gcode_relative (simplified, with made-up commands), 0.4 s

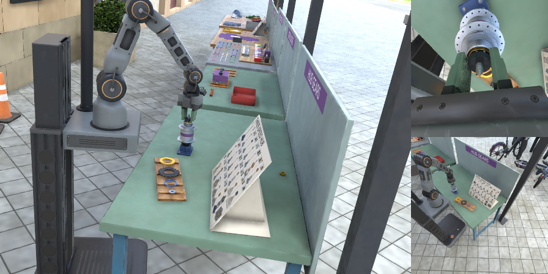R 385 57 1011, 0 0 -100, 90 -44 0, 30. Base. Camera 227 -1645 1617, 13 92 -37, 99 -10 11

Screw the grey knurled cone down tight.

G91 G1 X-0.6 Y0.3 Z-0.2 A-0.4 B-0.1 C-36.3 S45.3
